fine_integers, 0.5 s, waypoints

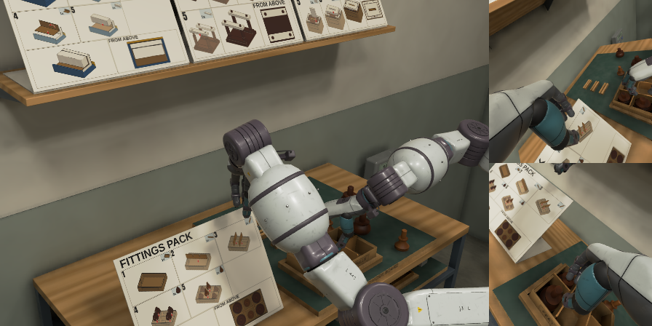R 657 368 137, 7 3 -100, 93 35 8, 31, tips 21 33 153, 30 83 154, 5 85 154. L 732 630 322, 0 0 -100, -87 50 0, 32, tips 22 -32 154, 30 -84 155, 6 -84 154. Base. Camera -192 1451 1026, 68 -60 -43, -65 -76 3
65658,36848,13706,17700,25427,1051,3084,2064,3282,15254,3025,8315,15406,515,8496,15429,73209,63013,32158,15710,-27166,-40,3205,2154,-3166,15373,2964,-8404,15470,587,-8418,15394,0,0,0

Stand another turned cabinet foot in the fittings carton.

75837,20128,15525,17714,25482,819,3418,2142,3038,15350,3025,8515,15406,615,8496,15429,73293,62912,32155,15707,-27166,-62,3174,2173,-3174,15375,2961,-8376,15458,589,-8424,15391,12,2,-2
